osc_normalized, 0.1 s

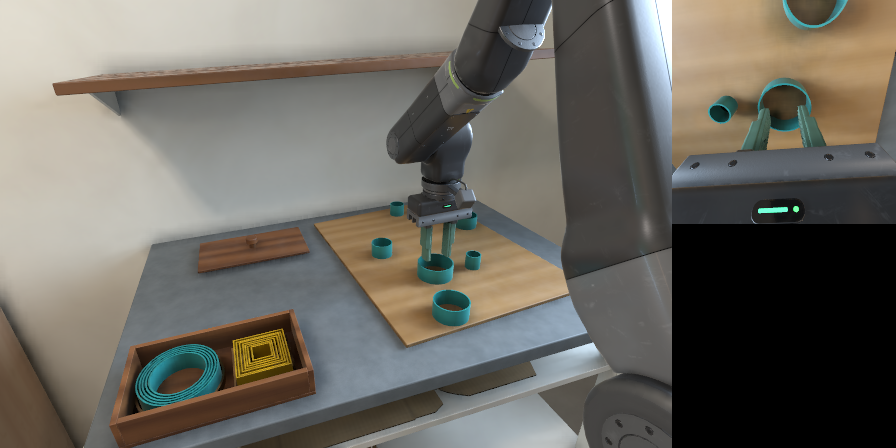R 531 -48 61, 0 0 -100, -1 100 0, 33. Base. Camera -43 304 437, 88 -23 -42, -28 -96 -5

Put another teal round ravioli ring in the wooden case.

[-0.006, -0.003, -0.023, 0.000, 0.000, 0.000, 0.39, 0.000, 0.000, 0.000]
